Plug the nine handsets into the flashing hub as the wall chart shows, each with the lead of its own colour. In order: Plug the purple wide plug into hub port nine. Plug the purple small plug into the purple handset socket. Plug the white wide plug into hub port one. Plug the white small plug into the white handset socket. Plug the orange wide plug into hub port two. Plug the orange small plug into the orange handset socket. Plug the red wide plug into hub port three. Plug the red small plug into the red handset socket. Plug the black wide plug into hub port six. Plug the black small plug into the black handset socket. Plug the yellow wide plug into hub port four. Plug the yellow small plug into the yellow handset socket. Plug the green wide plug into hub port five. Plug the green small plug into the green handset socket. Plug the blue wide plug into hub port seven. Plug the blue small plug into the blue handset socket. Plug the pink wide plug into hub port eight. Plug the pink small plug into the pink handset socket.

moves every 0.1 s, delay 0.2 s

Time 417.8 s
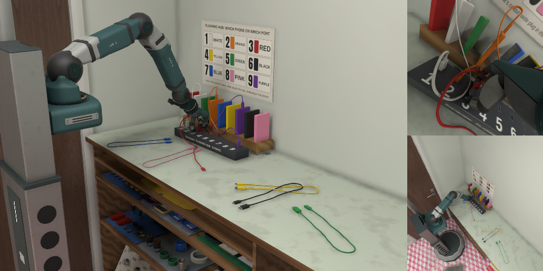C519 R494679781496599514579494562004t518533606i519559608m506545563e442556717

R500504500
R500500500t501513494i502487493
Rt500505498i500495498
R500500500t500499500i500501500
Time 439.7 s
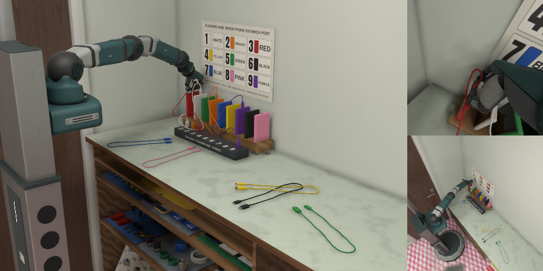C519 R486647840483593532581494559002t517535606i519558607m506545563e430578730

R498509502500500501500
hold
R498510502
hold
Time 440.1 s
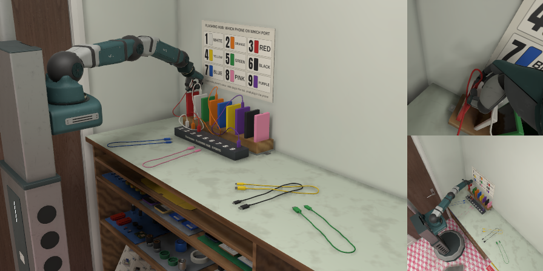C519 R486647840483593533581494558002t517535606i519558607m506545563e430578730

R499510501
R499508501
hold
hold
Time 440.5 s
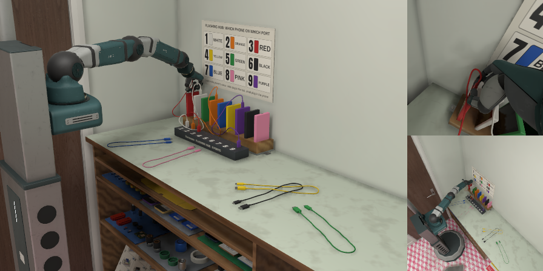C519 R486648840483593532581494558002t517535606i519558607m506545563e430579730

R500504500498498500500
R500500499497498499500t501513494i502488493
R500500499t501504498i501496498
R500500500t500499500i500501500
